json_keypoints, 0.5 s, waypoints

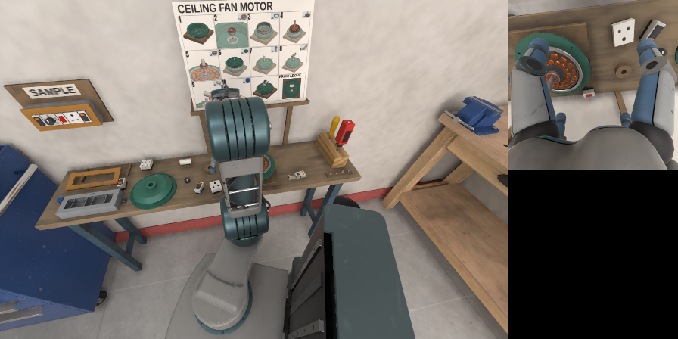R 177 -472 151, 10 -22 -97, 87 -45 20, 160, tips 0 -99 154, 99 0 154, 0 99 154, -99 0 154. Base. Head -78 48. Camera -44 86 706, 14 -66 -74, -98 -21 0
{"arm": {"points": [164.2, -445.4, 267.3, 97.8, -431.9, 133.3, 255.4, -512.2, 168.5], "thumb": [0.0, -99.3, 154.2], "index": [99.0, 0.0, 154.5], "middle": [0.0, 99.4, 154.2], "ring": [-99.4, 0.0, 154.1]}, "base": [0.0, 0.0, 0.000], "head": [-1.360, 0.831]}

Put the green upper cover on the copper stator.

{"arm": {"points": [321.6, -327.6, 239.7, 267.2, -313.7, 100.5, 406.0, -416.2, 152.9], "thumb": [0.0, -99.3, 154.3], "index": [99.5, 0.0, 154.2], "middle": [0.0, 99.7, 154.7], "ring": [-99.7, 0.0, 154.5]}, "base": [-0.2, 0.0, 0.000], "head": [-1.358, 0.831]}
